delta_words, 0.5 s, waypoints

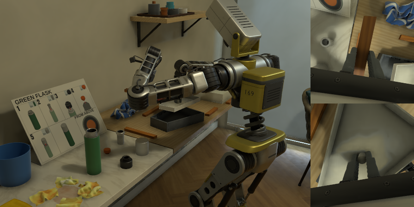R 130 599 1739, -5 98 20, 97 0 25, 17. L -80 477 1535, -35 91 23, 55 0 84, 25. Base. Camera 1491, 0 34 94, 100 0 0

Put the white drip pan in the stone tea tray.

R left 13 down 27 near 45 cw 13 close 16 L right 0 tipaway 0 close 25 B500500500
